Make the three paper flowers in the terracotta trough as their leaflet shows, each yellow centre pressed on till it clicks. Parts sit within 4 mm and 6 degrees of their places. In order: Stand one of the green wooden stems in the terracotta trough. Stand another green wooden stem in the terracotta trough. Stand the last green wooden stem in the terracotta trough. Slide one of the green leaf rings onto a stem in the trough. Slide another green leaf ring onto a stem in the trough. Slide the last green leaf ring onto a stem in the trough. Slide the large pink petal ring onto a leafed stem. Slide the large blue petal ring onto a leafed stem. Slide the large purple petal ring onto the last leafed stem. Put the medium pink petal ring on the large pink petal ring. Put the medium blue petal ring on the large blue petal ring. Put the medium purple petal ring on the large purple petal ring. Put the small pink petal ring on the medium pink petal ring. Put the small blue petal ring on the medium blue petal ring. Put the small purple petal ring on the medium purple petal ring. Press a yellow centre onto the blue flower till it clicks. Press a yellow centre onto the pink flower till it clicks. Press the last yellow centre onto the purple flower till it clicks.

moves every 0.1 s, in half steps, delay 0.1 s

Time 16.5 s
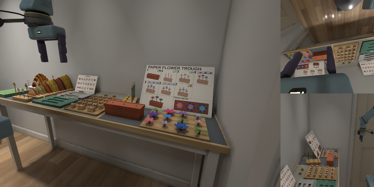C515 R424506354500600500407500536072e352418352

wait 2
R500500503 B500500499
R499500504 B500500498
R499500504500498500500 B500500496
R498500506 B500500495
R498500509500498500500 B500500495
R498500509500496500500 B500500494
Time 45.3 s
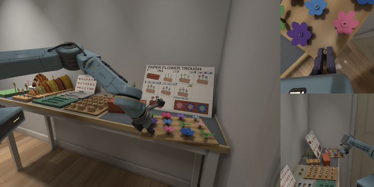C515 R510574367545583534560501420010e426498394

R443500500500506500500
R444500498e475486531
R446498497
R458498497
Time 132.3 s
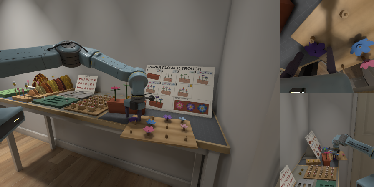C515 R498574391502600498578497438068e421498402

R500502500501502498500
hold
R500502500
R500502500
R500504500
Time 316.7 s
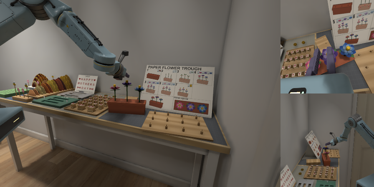C515 R482525426536547581591500460019e401450389

R500502487464500515500
R500502487464500515500
R499500486467500515500
R500500487471500513500
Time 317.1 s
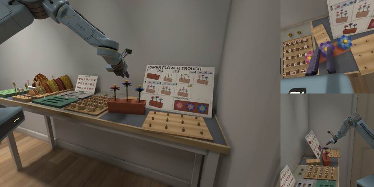C515 R481525423529570565592500460019e397449392

R500502490477500509500
R499502494486500504500
R500502497
R501502498499498502500
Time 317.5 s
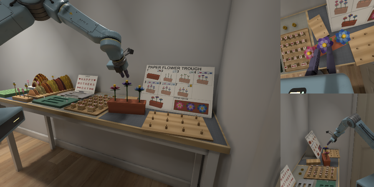C515 R481526422526578557592499460019e396450394

hold
R500500500499500502500
hold
R498500499497500500500
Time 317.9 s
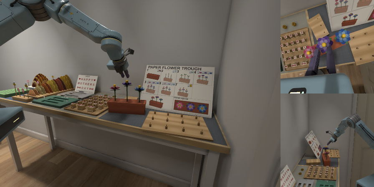C515 R482526422525579557592500460019e396450394

hold
hold
hold
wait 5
R506508515
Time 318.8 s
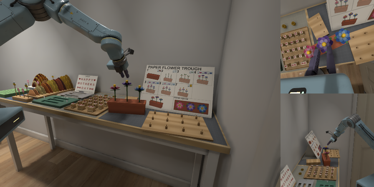C515 R481526421525579556592500460019e396450395

R510516529499500502500
R508522528e506524521
R503520515
R499516507
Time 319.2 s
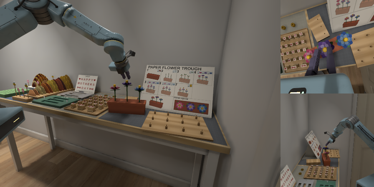C515 R483529426524580555592500460019e397455398

R497514503
R496508502
hold
hold
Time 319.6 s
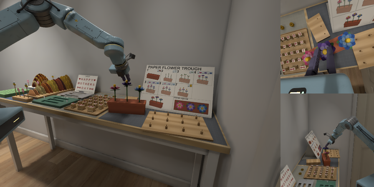C515 R482531427524580555592500460019e397455399

hold
R500500500500502500481
hold
hold
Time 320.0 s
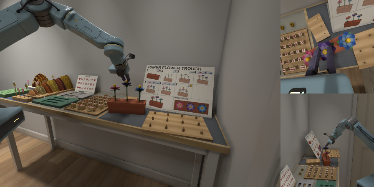C515 R482531427524580555591500460014e397455399

hold
hold
hold
hold
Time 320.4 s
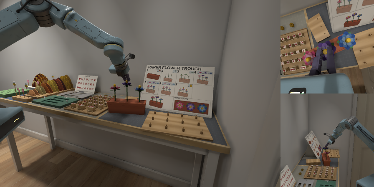C515 R482531427525580555591500459012e397455399

hold
R500494500
R500490500
R500494500
hold
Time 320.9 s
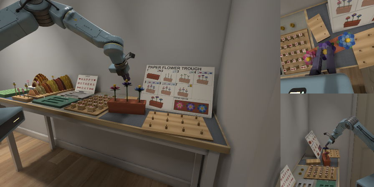C515 R482530427524580555591500459012e397455398

hold
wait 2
R500490500
R500480500
R500478500
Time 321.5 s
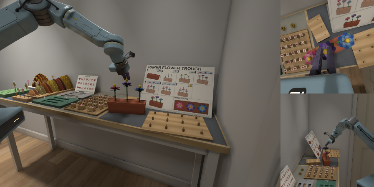C515 R483528427525580555591500459012e396454398

R500486500
hold
hold
hold
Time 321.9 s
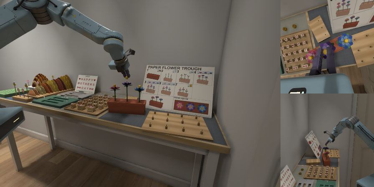C515 R482526427524580555591500459012e396453398

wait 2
R501506498
R501512498
R500514500
R499512502
R500510500
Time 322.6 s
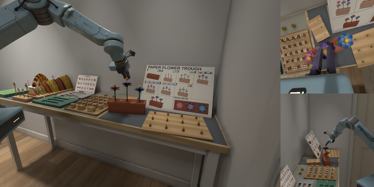C515 R483528427525580555591500459012e397454398

R500510500
R500508500
R500506500
R501506498
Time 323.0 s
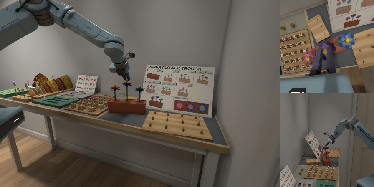C515 R483530427525580555591500459012e397455398

R501506498
R502506501
R500504500
R500506500
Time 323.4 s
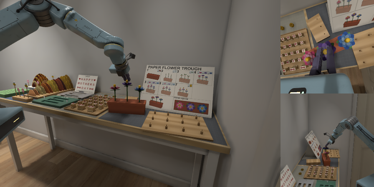C515 R483531427525580555591500459012e398455398

R500508500
hold
R500510500
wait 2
R499512502
hold
R499514502
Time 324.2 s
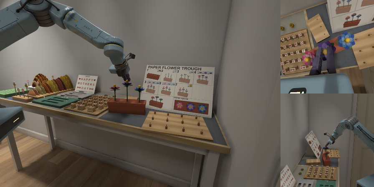C515 R483531426525579556591500459012e398455398

hold
R502516501
hold
R500518500
R499518502
R499520502
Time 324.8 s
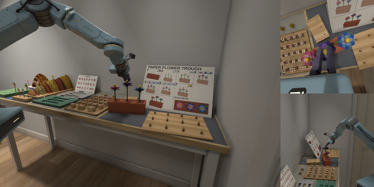C515 R483531426525579556591500459012e398455398

hold
hold
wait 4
R500514503
R500510503
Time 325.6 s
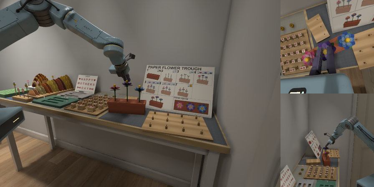C515 R483531426525579556591500459012e398455398

R500504503
R500498500
R500494500
R500492500
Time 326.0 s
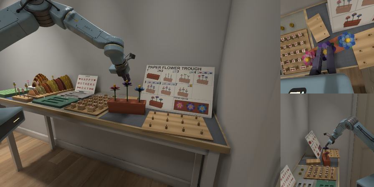C515 R483531427524580555591500459012e398455398

R500494500
hold
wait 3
R500502500
R500506500
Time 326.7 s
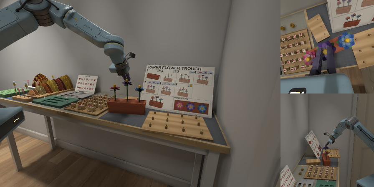C515 R483530427524580555591500459012e397455398

hold
R500504500
R500502500
hold
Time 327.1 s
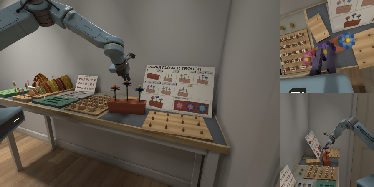C515 R483531427524580555591500459012e398455398

hold
hold
R500500500500500500510
R500500500500500500506
hold
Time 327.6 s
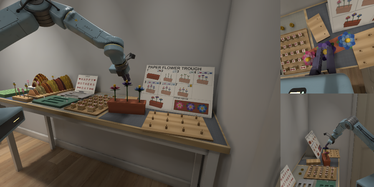C515 R483531427524580555591500459019e398455398

hold
R503498500
R503490500
R501478498
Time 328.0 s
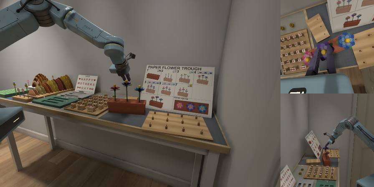C515 R483530427524580555591500459019e398455398

R501462498
R500466500
R500482500
hold
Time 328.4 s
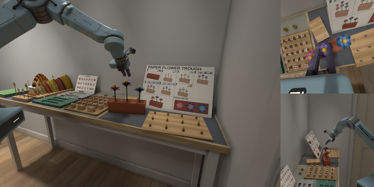C515 R483524426524580555591500459019e396452397

hold
hold
R485484493501500498527
R470464483
R453444475498500499500e450454485
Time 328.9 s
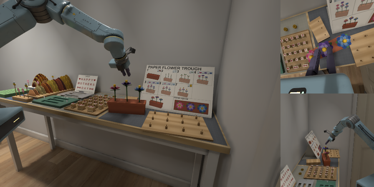C515 R481522425525579555591500459021e393448395

R447438470e441448480
R441432467e437442469
R441428465e435442462
R441434467
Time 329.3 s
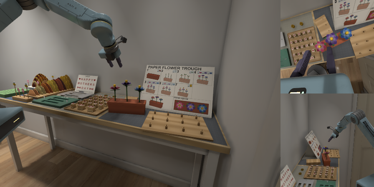C515 R469508419525580555591499459046e379436389

R445438470
R456448474
R468462482
R482478490
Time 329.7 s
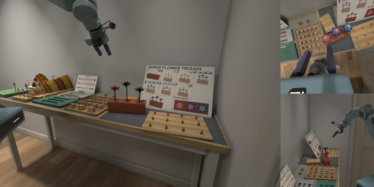C515 R458496413525580555591499459046e368428381

R493490496
R498498499
hold
hold
